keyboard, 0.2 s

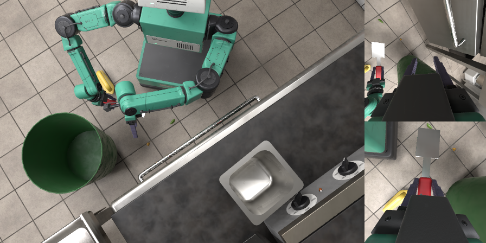R -373 1599 316, 39 92 -8, -20 0 -98, 35. L -198 1252 137, 2 88 -47, 13 -47 -87, 45. Camera 1817, 0 99 14, 100 0 0

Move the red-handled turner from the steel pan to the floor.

R> f18 x10 L> f18
